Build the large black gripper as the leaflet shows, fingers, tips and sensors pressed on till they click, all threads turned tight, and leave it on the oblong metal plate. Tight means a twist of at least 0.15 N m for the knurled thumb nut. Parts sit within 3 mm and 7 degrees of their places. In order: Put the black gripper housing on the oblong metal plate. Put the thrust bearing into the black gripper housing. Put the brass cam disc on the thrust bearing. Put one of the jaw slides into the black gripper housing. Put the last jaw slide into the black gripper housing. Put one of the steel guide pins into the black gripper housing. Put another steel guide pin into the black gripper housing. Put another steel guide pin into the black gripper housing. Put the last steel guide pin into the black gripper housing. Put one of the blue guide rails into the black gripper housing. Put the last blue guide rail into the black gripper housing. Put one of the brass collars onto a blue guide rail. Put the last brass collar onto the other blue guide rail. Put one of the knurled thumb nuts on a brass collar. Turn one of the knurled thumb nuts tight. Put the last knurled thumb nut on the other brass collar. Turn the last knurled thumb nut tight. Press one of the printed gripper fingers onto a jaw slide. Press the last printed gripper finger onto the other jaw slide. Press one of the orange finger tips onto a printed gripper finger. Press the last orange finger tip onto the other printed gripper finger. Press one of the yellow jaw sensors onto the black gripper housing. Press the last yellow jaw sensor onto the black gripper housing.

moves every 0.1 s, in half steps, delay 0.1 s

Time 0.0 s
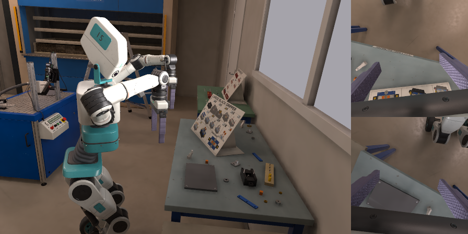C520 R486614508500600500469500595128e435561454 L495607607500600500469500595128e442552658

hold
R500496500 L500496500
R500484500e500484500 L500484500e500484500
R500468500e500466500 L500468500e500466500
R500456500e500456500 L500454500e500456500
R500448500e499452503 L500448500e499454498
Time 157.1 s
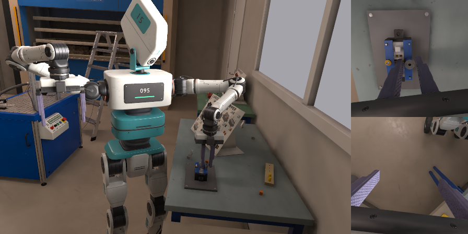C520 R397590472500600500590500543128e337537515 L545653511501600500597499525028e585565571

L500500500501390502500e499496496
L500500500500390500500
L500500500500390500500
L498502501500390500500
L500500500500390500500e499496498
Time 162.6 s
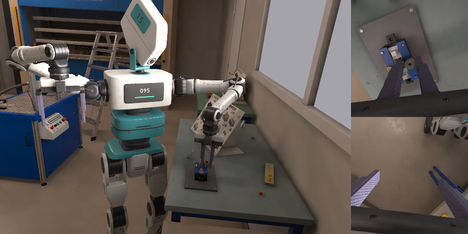C520 R397590472500600500590500543128e337537515 L545653511500600500596500471028e585565571

L501500502500454500500e499494498
L500500500500412500500
L499500498500394500500
L500500500500390500500e500496500
L500500500500390500500
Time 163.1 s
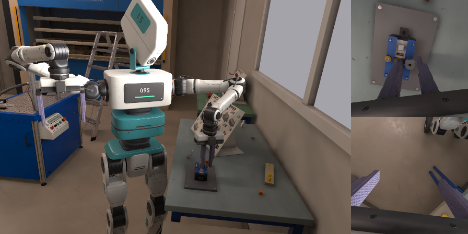C520 R397590472500600500590500543128e337537515 L545653511501600500584499554028e585565571

L500500500500390500500
L500500500500390500500
L500500500500390500500e501498502
L500500500498390501500
L500500500498398501500
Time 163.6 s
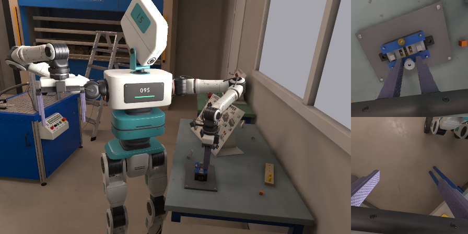C520 R397590472500600500590500543128e337537515 L545653511500600500506500600028e585565571

L498502501500436500500
hold
L500500500500498500500
L500500500500500500472
hold
hold
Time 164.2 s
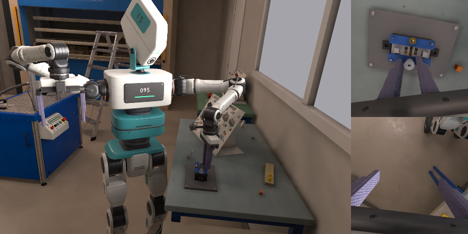C520 R397590472500600500590500543128e337537515 L545653511500600500477500597028e585565571

hold
hold
L500502500
L500504500
L500506500
L500508500
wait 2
L500508500500524500500
L500508500500548500500e500494500
